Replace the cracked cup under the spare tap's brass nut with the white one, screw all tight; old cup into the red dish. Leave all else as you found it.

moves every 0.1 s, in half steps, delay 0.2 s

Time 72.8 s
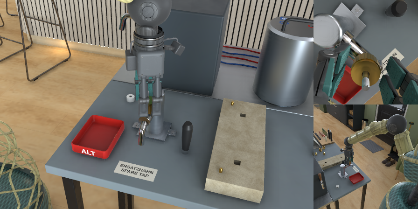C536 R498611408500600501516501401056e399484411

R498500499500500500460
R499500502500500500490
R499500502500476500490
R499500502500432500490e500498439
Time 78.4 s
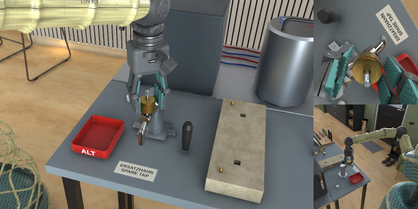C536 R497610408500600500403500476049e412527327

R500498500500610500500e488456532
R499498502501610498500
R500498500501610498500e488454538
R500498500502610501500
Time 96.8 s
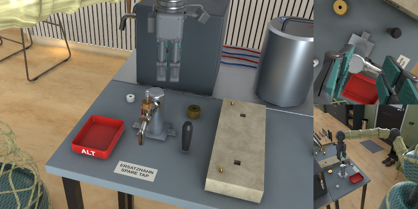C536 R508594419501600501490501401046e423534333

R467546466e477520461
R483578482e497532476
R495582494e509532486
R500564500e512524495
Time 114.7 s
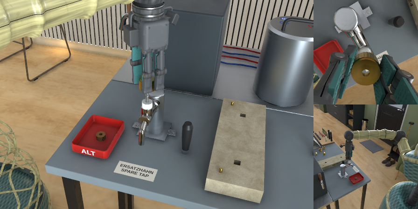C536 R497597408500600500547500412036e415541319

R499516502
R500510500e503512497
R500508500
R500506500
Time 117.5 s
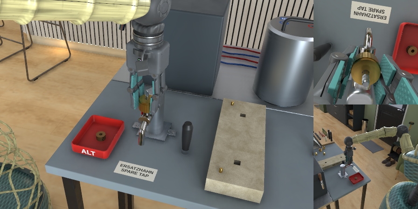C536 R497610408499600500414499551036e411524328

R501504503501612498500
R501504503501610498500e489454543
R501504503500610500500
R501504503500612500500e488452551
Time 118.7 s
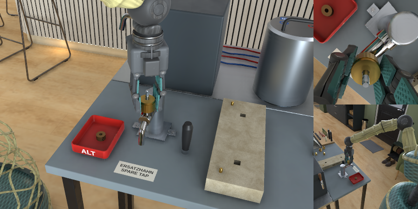C536 R497610408500600501599500511036e403494361

R502504501500610500500e493470596
R502504501498612499500e495476597
R502504501498600499500
R502504501498576499500
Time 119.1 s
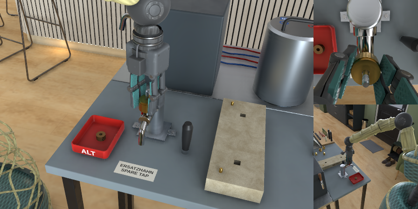C536 R498610408500600501576501435036e400486380

R502504501498560499500
R500504500500556500500e499496571
R500504500498542499500e500498573
R502504501497520501500
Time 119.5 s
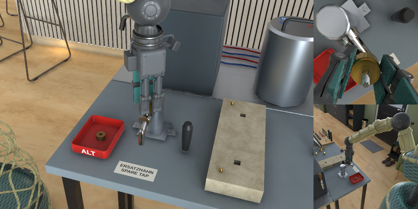C536 R498610408500600501529501404036e399483395

hold
hold
R500504500498500499512
hold
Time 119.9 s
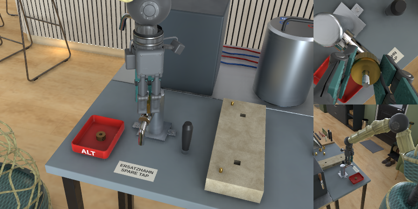C536 R498610408500600500515500401036e399483404

hold
R500498500500498500500
R500498500500490500500
R500500500500454500500
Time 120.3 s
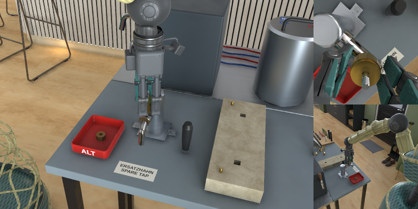C536 R498611408500600500515500401049e399483405

R499500502500414500500
R500500500500392500500e504510407
R500500500500388500500
R499500502500390500500e509522400
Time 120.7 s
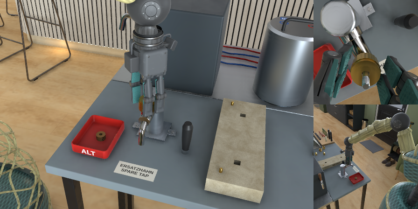C536 R498611408500600500556500417049e399483397

R499500502500390500500
R500500500499390502500e513532407
R502500501499390502500
R502500501500390500500e513540414
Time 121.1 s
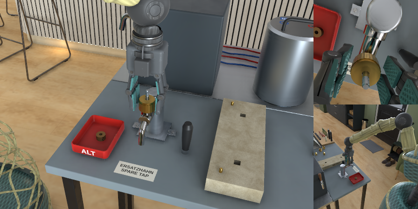C536 R498611408500600500599500486049e401487376

R499500502500390500500
R498500499500392500500e512546422
R499500502499392502500
R500500500499390502500e515552433
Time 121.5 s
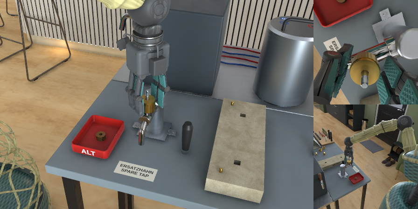C536 R498611408500600500578500563049e403495358

R499500502500390500500
R500502500500390500500e514552442
R500500500499390502500
R502500501499390502500e514550454
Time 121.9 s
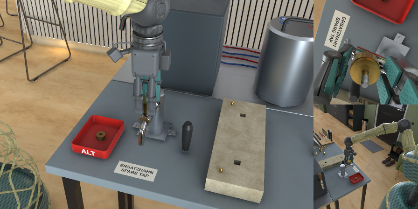C536 R497611408500600500507500600049e406506344

R499500502500390500500
R499500502500390500500e511548459
R499500502500390500500
R500502500500390500500e512546468
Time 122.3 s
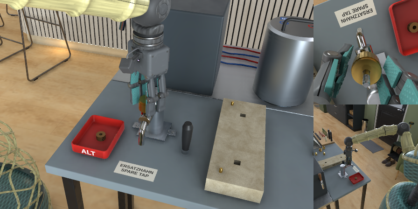C536 R497611408500600500431500573049e409516334

R500500500498390499500e512546470
R500500500498390499500
R499500502497390501500e511540478
R499500502499392502500
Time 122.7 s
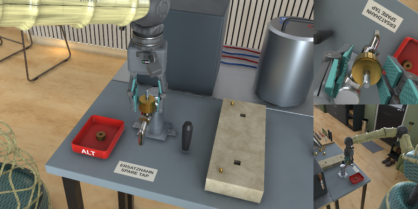C536 R498611408500600500400500499049e412526327

R500500500500394500500e508538482
R500500500500394500500
R499500502498394499500e509536484
R499500502498394499500
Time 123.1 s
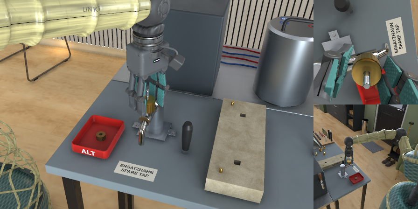C536 R497611408500600500432500427049e414535323

R500502500499396502500e510534488
R500500500499396502500
R499500502500396500500e507530490
R497498501498422499500
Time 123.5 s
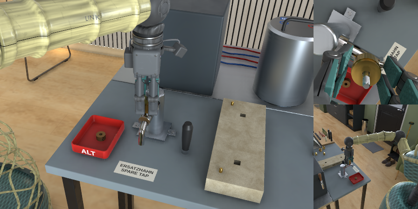C536 R497611408500600500504500400049e416542320

R500500500498464499500
hold
R499500502500500500460
R500500500500500500460
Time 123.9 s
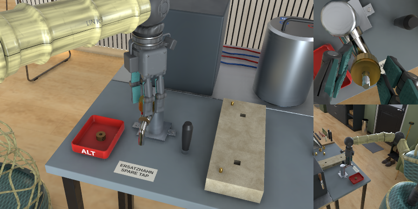C536 R497611408500600500548500412049e417546318

R500500500500500500460
R499498502500500500462
hold
R499498502502528501500e498498499
R499498502502570501500
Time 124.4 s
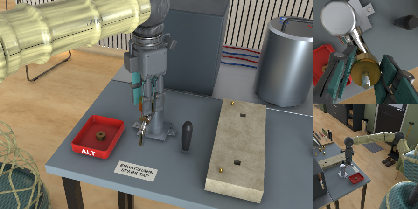C536 R497611408500600500548500412038e417546318

R499500502502598501500e493476508
R499500502502604501500
R499498502503604499500e493472510
R499498502503606499500
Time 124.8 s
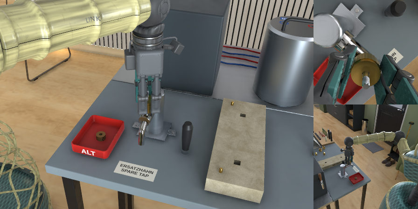C536 R497611408500600500506500400038e416542320

R499498502503606499500e492470512
R499498504503606499500
R501498504503606499500e491468514
R501498504501604498500
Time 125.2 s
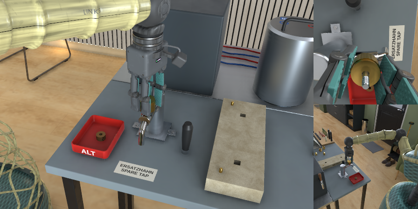C536 R497611408500600500433500425038e414536322

R501498504501604498500e490464520
R501498504501608498500
R501498504503610499500e488460524
R503498505501610498500
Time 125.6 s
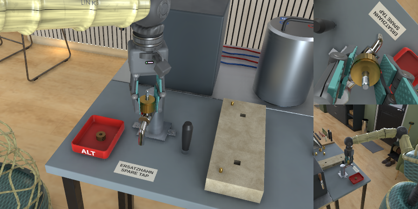C536 R497611408499600499400499494038e412528326

R503498505501610498500e488456530
R503498505501610498500
R503498503501610498500e488454538
R503498503501612498500
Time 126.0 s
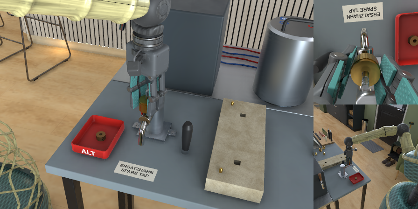C536 R497611408499600500428499570038e410519332

R503498503501612498500e487452546
R503498503499610497500
R503498503499610497500e488450557
R503498503498610499500
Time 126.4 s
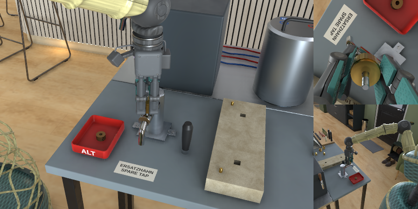C536 R497611408499600501513500599038e406506344

R503498503500610500500e488452570
R504498501500612500500
R504498501498612499500e487454580
R502498501498610499500
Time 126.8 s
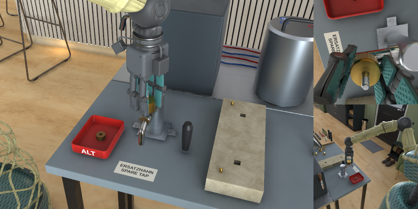C536 R497611408499600501582500558038e404496358

R502498501498610499500e489460589
R502498501498610499500
R502498501498610499500e490470598
R500498500498612499500
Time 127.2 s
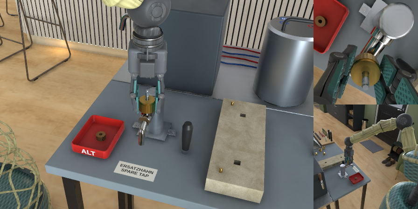C536 R497611408500600501599500489038e402490370

R500498500498610499500e492480598
R500498500497600501500
R500498500497590501500
R500498500498566499500
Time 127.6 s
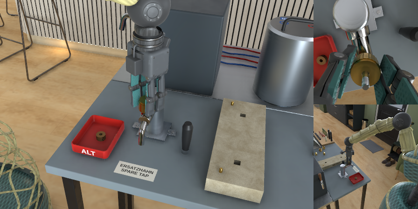C536 R498611408500600501559501419038e400484390

R500496500498530499500
R500496500498506499500
hold
hold
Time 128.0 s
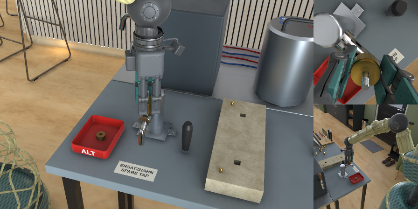C536 R498611408500600501515501401038e399483404

hold
R500498500498500499511
hold
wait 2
R498500499500490500500
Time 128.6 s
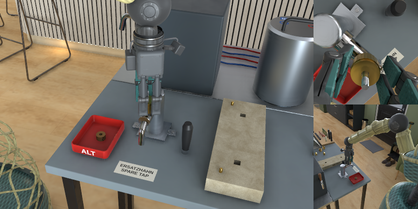C536 R498611408500600500515500401049e399483404

R497500501500452500500
R499500502500414500500
R500500500500396500500e505510411
R500500500500394500500
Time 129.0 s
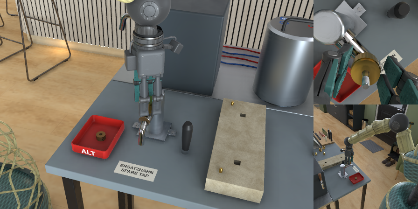C536 R498611408500600500530500405049e399483401

R500500500500396500500e509520406
R499500502499396502500
R500502500499394502500e512530409
R502500501500394500500
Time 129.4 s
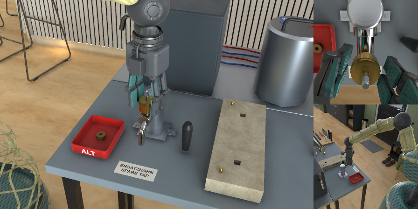C536 R498611408500600500593500462049e401487378

R500500500500396500500e510538415
R499500502500396500500
R499500502500396500500e513544425
R499500502499396502500
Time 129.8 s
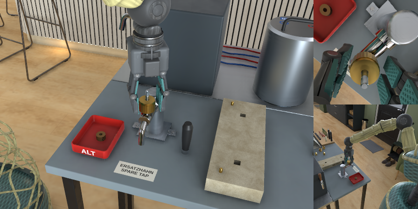C536 R498611408500600500595500530049e402493364

R500500500499396502500e514546435
R500500500500396500500
R500500500500396500500e512548443
R499500502500394500500
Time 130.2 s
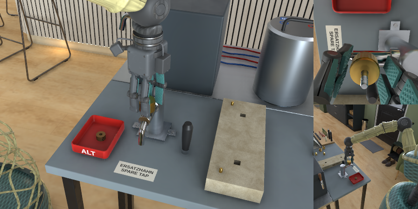C536 R498611408500600500546500589049e405502349

R501502503499394502500e515550452
R500500500499396502500
R500500500500396500500e513546460
R499500502500394500500
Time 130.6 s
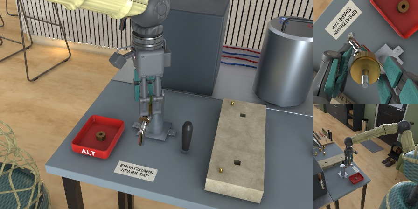C536 R498611408500600500469500595049e408512338

R499502502498394499500e512546468
R500500500498396499500
R500500500500396500500e511544472
R500498500499396502500
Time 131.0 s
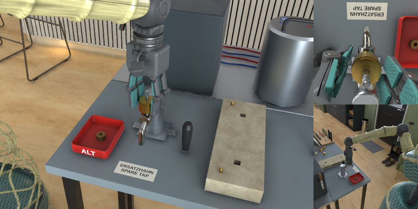C536 R497611408500600500411500545049e411522330

R500502500499394502500e511540478
R499502502500394500500
R499500502500396500500e508538482
R499498502498396499500
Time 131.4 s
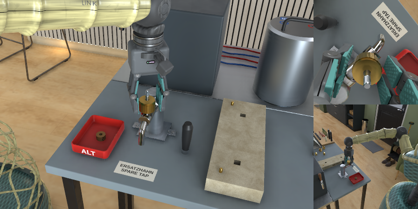C536 R498611408499600500405500469049e413531325

R500500500498394499500e509536484
R500500500500394500500
R500502500499396502500e509534486
R499500502498406499500
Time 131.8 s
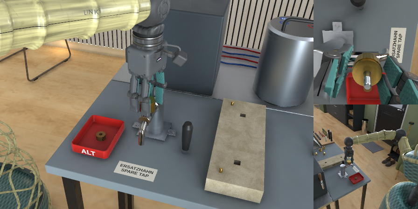C536 R497611408500600500455500411049e415538321

R499500502498442499500
R497498501500480500500
R500500500
R500500500500500500460
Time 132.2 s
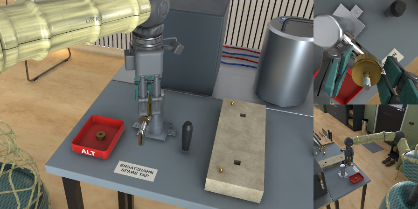C536 R497611408500600500517500401049e416543319

R500500500500500500460
R499500502500502500460
R499500502500502500490
R499500502500510500490e502504501
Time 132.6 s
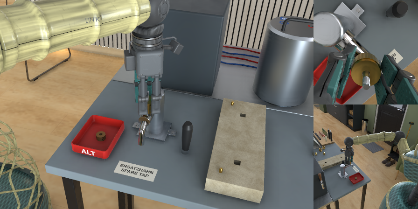C536 R497611408500600500518500402038e416543319

R499500502500548500490e499494504
R499500502502586501500
R499500502502602501500e493470510
R501500503503604499500
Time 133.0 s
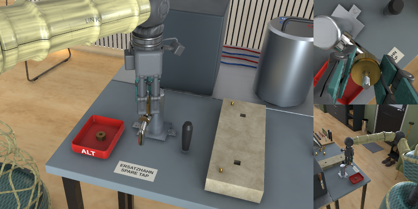C536 R497611408500600500503500400038e416543319

R501500503501606498500e493468515
R501500503500606500500
R501500503502606501500e493466517
R501500503501606498500
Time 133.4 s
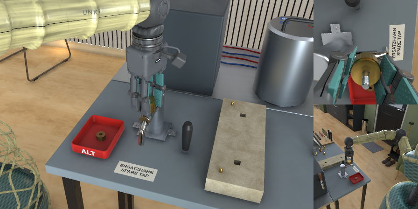C536 R497611408500600500432500427037e414536322

R501500503501604498500e491464520
R501500503501604498500
R501500503501606498500e490462524
R501500503501606498500
